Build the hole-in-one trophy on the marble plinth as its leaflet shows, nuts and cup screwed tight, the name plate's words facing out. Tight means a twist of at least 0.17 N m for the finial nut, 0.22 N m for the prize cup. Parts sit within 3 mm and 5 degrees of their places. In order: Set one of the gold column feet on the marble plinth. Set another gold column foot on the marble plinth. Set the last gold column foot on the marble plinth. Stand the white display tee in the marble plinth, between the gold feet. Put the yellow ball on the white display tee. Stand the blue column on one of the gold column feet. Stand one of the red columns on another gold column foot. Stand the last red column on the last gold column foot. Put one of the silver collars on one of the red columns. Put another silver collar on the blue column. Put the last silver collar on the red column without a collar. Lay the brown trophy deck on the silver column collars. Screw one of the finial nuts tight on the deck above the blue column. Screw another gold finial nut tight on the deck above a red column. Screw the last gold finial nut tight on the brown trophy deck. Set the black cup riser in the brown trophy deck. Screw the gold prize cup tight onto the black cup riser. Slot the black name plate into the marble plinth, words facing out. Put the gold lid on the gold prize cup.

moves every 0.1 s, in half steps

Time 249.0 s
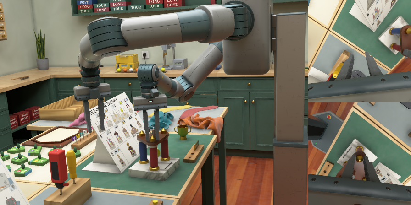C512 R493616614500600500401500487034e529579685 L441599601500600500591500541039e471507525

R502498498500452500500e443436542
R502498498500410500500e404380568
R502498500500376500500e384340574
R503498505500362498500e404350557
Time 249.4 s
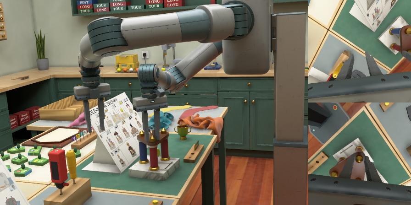C512 R493616613499600500412499452034e518566693 L441599601500600500591500541039e471507525

R505498507500356498500
R506496503498354498500
R506496501498354498500
R504498501498354498500
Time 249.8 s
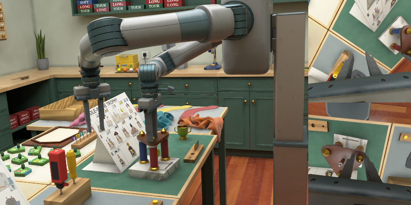C512 R493616614500600501472500404034e509549697 L441599601500600500591500541039e471507525

R504498501498356498500
R502498500498358500500e484464499
R502498500498358500500
R502498502500358500500
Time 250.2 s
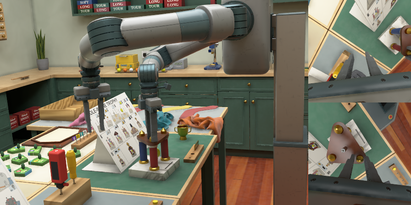C512 R493616614500600500548500412034e506542698 L441600601500600500591500541039e471507525

R504498503500356500500
R504496503500356500500
R504498501500354500500
R502498500500354500500
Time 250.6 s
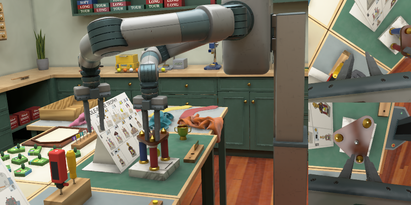C512 R494616614500600500596500472034e503535697 L441599601500600500591500541039e471507525

R502498500500354500500
R502498502500356498500
R502496502500356498500
R504498501500354498500
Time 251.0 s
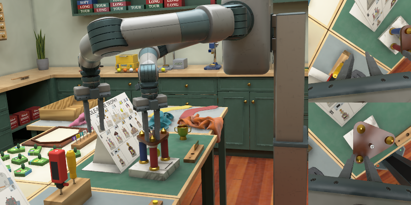C512 R494616614500600500587500549034e501529696 L441599601500600500591500541039e471507525

R502498500500354500500
R504498501500354500500
R502498502500354500500
R504498503500354500500
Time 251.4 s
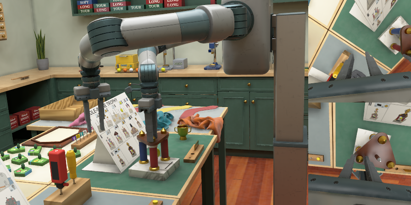C512 R493616614500600500525500597034e500524695 L441599601500600500591500541039e471507525

R504498503500354498500
R504498501500356500500
R502498500500356500500
R502498500500360500500
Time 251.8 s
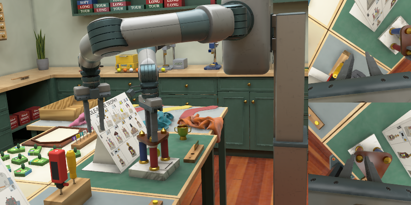C512 R494616614500600500449500586034e499519694 L441599601500600500591500541039e471507525

R502498500500394500500
R504498503500436500500
hold
hold
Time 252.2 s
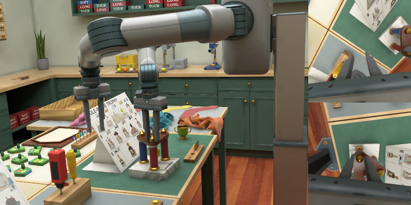C512 R494616614500600500416500554034e499517693 L441599601500600500591500541039e471507525

hold
R502498500
hold
R502498500500502500466
hold
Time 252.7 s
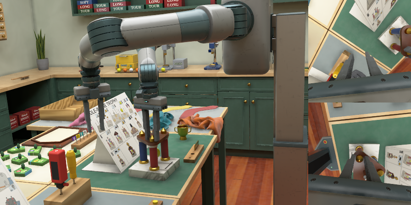C512 R494616614500600500415500553024e499517693 L441599601500600500591500541039e471507525

R502498502500522500500
R502498502500562500500
R502498502500602500500
R502498502500628500500
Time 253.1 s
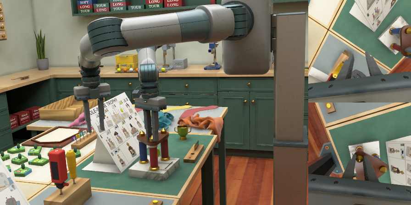C512 R494616614500600500431500573024e499518693 L441599601500600500591500541039e471507525

R502498502500640500500
R502498502500644500500
R502498502500644500500
R502498502500644500500
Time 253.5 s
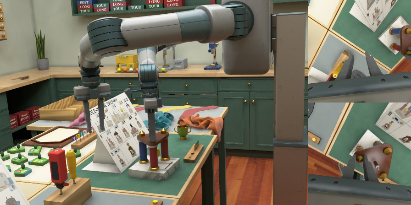C512 R494616614500600500501500600024e500522695 L441599601500600500591500541039e471507525

R502498502500644500500
R502498502500644500500
R502498502500644500500
R502498502500644500500
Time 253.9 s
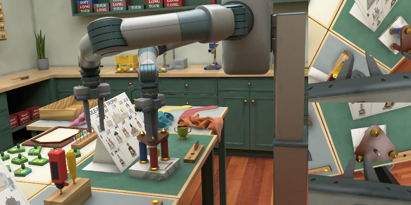C512 R494616614500600500571500570024e501527696 L441599601500600500591500541039e471507525

R501498504502644500500
R501498504502644500500e513544506
R501498504502644500500
R501498504500646500500
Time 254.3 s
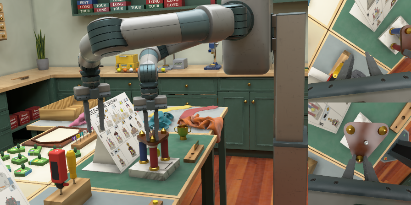C512 R494616614500600500600500499024e503534697 L441599601500600500591500541039e471507525

R503498505500646500500
R503498505500644500500
R503498505500644500500
R504500503502644500500
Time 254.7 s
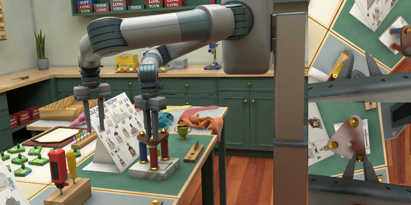C512 R493616614500600500570500428024e505541698 L441600601500600500591500541039e471507525

R504500503502644500500
R504500503500644500500
R504500503500644500500
R504500503500644500500
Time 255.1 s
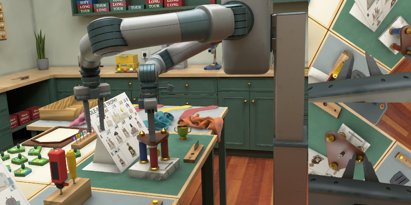C512 R493616614500600500498500400024e508548698 L441599601500600500591500541039e471507525

R504500503500644500500
R504500503500644500500
R504500503500644500500
R504500503500644500500
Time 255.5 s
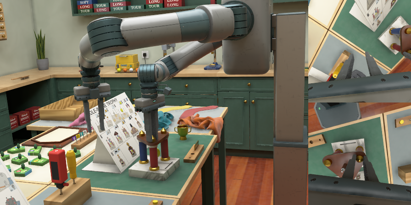C512 R493616614500600500428500431024e513557696 L441599601500600500591500541039e471507525

R504500503500624500500
R504500503500584500500
hold
hold
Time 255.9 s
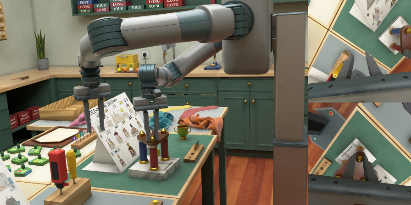C512 R493616614500600500402500479024e517564695 L441599601500600500591500541039e471507525

hold
hold
R502498502500500500500
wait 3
R502498502500498500510
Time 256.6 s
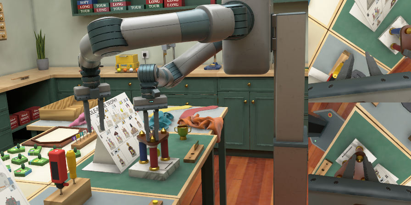C512 R493616614500600500402500481024e517564695 L441599601500600500591500541039e471507525

R504500503502490500500
R504500501500452500500
R504498499500408500500
R502496498500374500500
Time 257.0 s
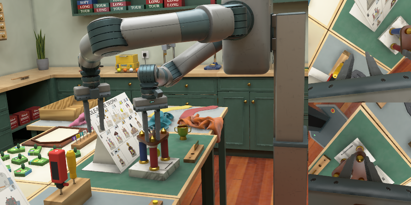C512 R494616614500600500407500462034e516562695 L441599601500600500591500541039e471507525

R502496500500358500500
R502498500500354500500
R504498501500352500500
R504498503500350500500
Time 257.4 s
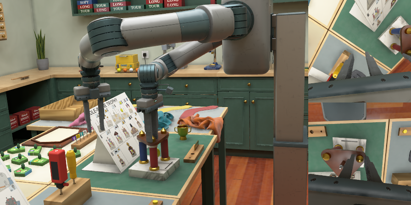C512 R493616614500600500461500408034e510552697 L441600601500600500591500541039e471507525

R504498503500350500500
R502498500498350498500
R502498500498352498500
R502496500498352498500
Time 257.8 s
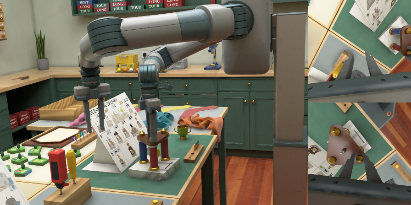C512 R494616614500600500541500409034e506543698 L441599601500600500591500541039e471507525

R502496502500352500500
R504498503500350500500
R504498503500350500500
R502498500500350500500
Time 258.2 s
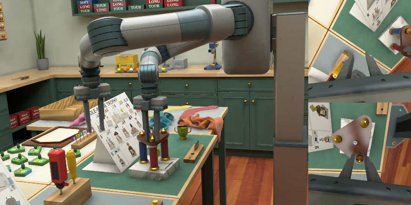C512 R494616614500600500594500467034e503536697 L441599601500600500591500541039e471507525

R502498500498352500500
R504498501500352500500
R502496502500352500500
R504498501500350498500
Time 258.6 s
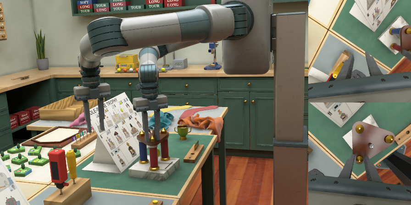C512 R494616614500600500589500546034e501529696 L441599601500600500591500541039e471507525

R502496500500350498500
R504498501500350498500
R502498502500352500500
R504498503500352500500
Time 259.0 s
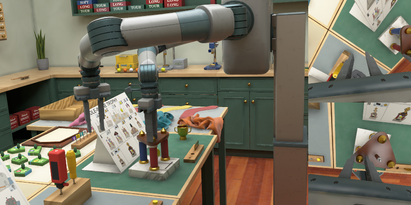C512 R494616614500600500527500596034e500524695 L441599601500600500591500541039e471507525

R502498502500352500500
R502498500500350500500
R502498500500350500500
R502498500500350500500
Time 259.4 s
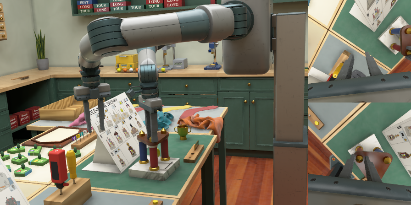C512 R493616614500600500449500586034e499519693 L441599601500600500591500541039e471507525

R504498503500358500500
R504498503500396500500
R504496503500440500500
R504498501
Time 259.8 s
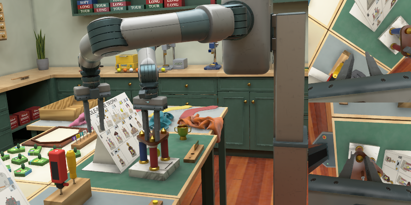C512 R493616614500600500408500539034e499516692 L441599601500600500591500541039e471507525

hold
hold
hold
R502498502500502500466
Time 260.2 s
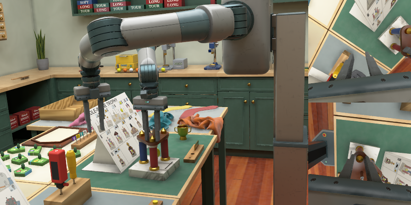C512 R494616614500600500407500536034e499516692 L441599601500600500591500541039e471507525

R502498502500508500500
R502498502500546500500
R502498502500590500500
R502498502500626500500
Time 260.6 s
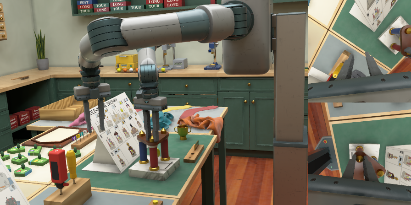C512 R494616614500600500420500560024e499517692 L441599601500600500591500541039e471507525

R502498502500642500500
R502498502500648500500
R502498502500648500500
R502498502500650500500
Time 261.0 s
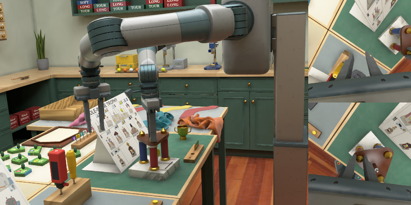C512 R494616614500600500487500599024e500521694 L441599601500600500591500541039e471507525

R502498502500650500500
R502498502500650502500
R502498502500650502500
R502498502500650500500
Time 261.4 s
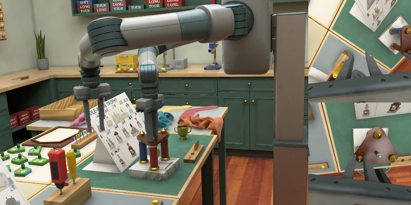C512 R494616614500600500563500577024e501526695 L441599601500600500591500541039e471507525

R502498502500650500500
R501498504500648500500
R501498504502648500500
R501498504502648500500
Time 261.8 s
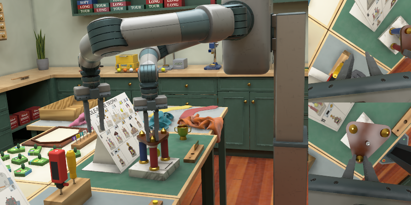C512 R494616614500600500600500507024e502531697 L441599601500600500591500541039e471507525

R501498504502650500500
R503498505500650500500
R504500503500650500500
R504500503500650500500
